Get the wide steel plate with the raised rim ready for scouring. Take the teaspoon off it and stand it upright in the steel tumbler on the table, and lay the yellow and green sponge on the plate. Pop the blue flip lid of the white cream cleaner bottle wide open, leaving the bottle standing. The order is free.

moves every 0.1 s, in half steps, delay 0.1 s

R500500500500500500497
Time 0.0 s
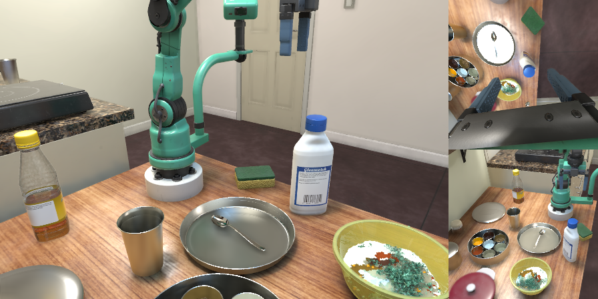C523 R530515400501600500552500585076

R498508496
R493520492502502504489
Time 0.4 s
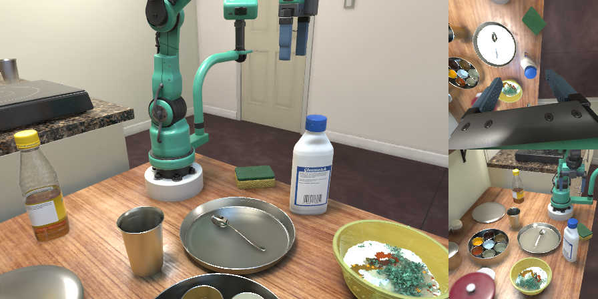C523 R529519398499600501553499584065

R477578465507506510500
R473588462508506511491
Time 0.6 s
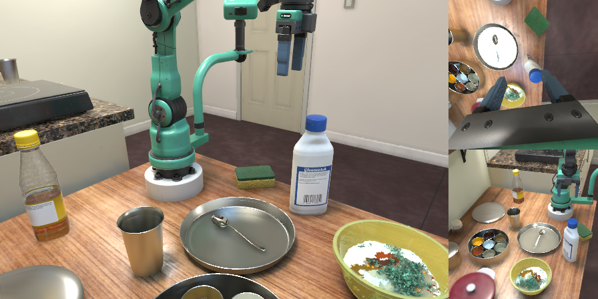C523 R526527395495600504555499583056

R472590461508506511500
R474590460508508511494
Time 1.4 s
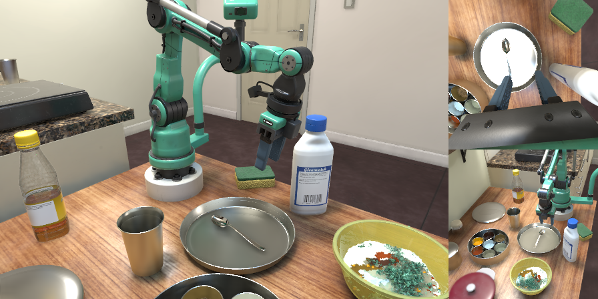C523 R515566377480596518564499577037

R475586461508506511500
R476582463507506510497
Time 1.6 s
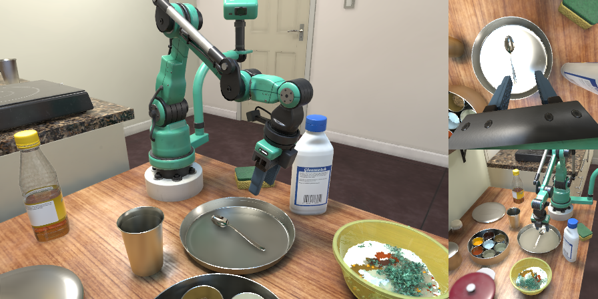C523 R512576373476595522566499575037

R479566470507506508500
R487544480503504505500
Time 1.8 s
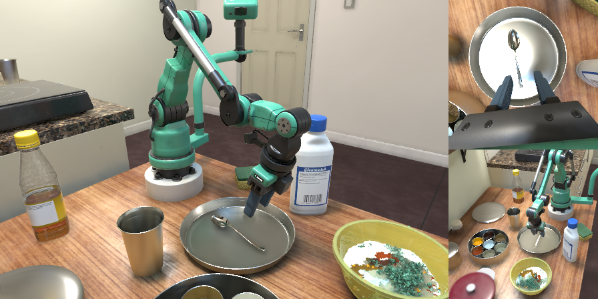C523 R510582371474594524567499574034

R493524488502502504500
hold
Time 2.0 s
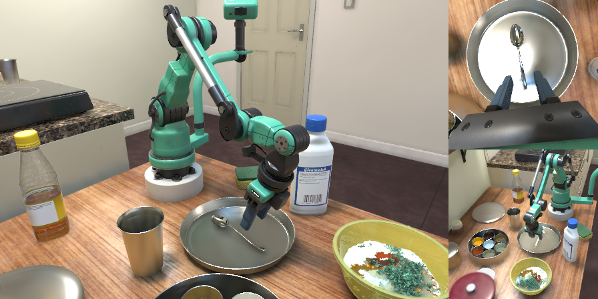C523 R509586369473593526568500573034

hold
hold
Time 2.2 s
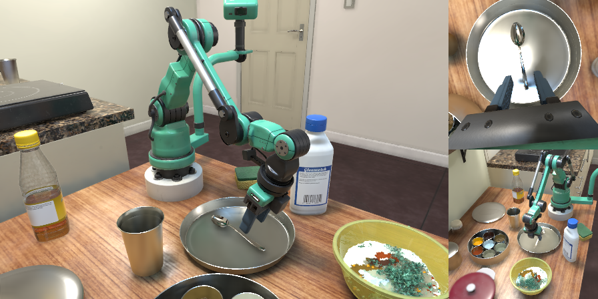C523 R509586368473593526568500573034

hold
R500508500500500500497
R500518500500500500491
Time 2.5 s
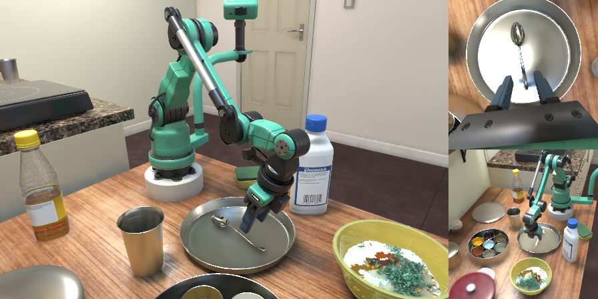C523 R509587368473593526568500573034

R500530500
R500536500500500500496
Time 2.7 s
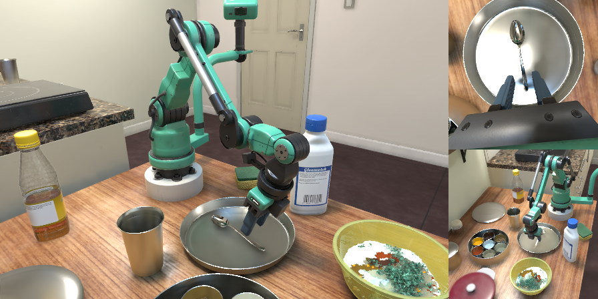C523 R509590368472593526568500573025

R500534500
R500526500
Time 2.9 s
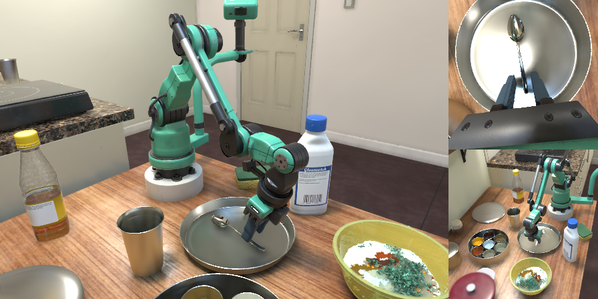C523 R509594368472593526568500573024

R500518500
R500512500
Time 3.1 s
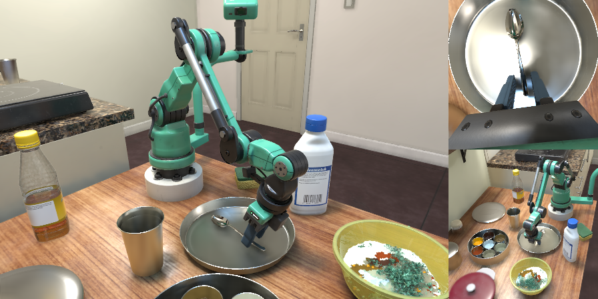C523 R509596368472593526568500573024

hold
hold
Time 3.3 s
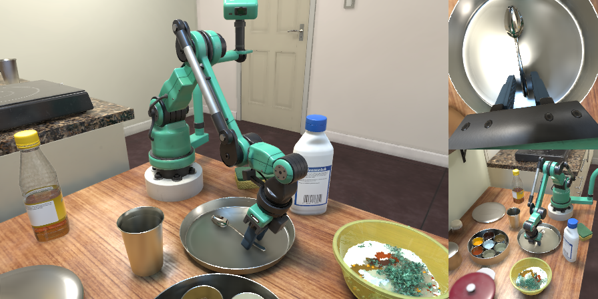C523 R509596368472593526568500573024

R500500500500500500476
hold
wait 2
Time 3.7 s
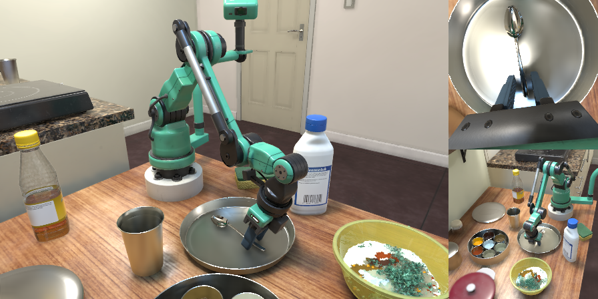C523 R509596368472593526568500573023

hold
hold
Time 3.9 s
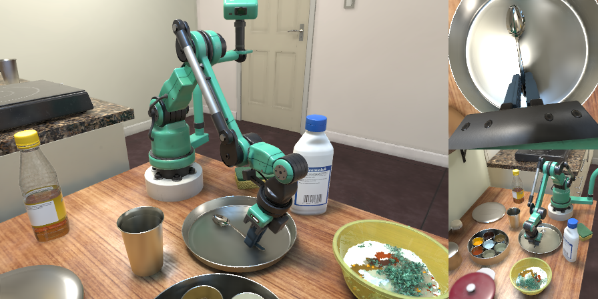C523 R509596368472593526568500573007

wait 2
R499492498
R498482496497502499500
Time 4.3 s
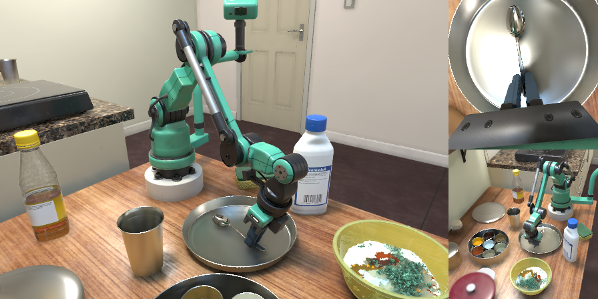C523 R509596368472593526568500573007

R493470492493506499500
R485460485488512499500
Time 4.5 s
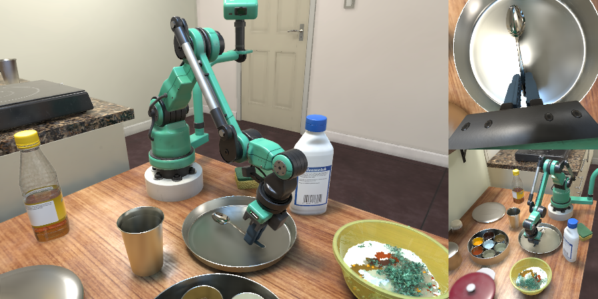C523 R508593368473593524570501572007

R476456477482518501500
R468458470476522502500
